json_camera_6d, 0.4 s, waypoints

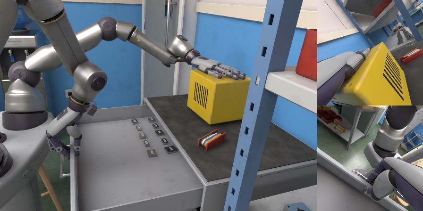R -276 149 754, 11 89 45, -94 24 -25, 7, tips 17 31 137, 23 55 137, 5 56 136, -12 54 134. L 220 -60 950, 30 95 9, -69 15 71, 34, tips 62 -114 82, 34 -160 104, 6 -170 111, -22 -160 106. Camera 525, 4 -91 -41
{"right": {"position": [-0.276, 0.149, 0.754], "rotation": [0.325, 0.399, -0.858, -0.940, 0.238, -0.245], "gripper": 0.007, "thumb": [0.017, 0.031, 0.137], "index": [0.023, 0.055, 0.137], "middle": [0.005, 0.056, 0.136], "ring": [-0.012, 0.054, 0.134]}, "left": {"position": [0.220, -0.060, 0.950], "rotation": [-0.657, 0.273, -0.703, -0.692, 0.152, 0.706], "gripper": 0.034, "thumb": [0.062, -0.114, 0.082], "index": [0.034, -0.160, 0.104], "middle": [0.006, -0.170, 0.111], "ring": [-0.022, -0.160, 0.106]}}

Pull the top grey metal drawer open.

{"right": {"position": [-0.284, 0.150, 0.752], "rotation": [0.322, 0.399, -0.859, -0.941, 0.237, -0.243], "gripper": 0.000, "thumb": [0.021, 0.068, 0.123], "index": [0.021, 0.036, 0.128], "middle": [0.005, 0.050, 0.133], "ring": [-0.012, 0.048, 0.131]}, "left": {"position": [0.220, -0.054, 0.953], "rotation": [-0.659, 0.276, -0.699, -0.690, 0.146, 0.709], "gripper": 0.035, "thumb": [0.062, -0.113, 0.083], "index": [0.034, -0.159, 0.104], "middle": [0.005, -0.169, 0.112], "ring": [-0.022, -0.160, 0.107]}}
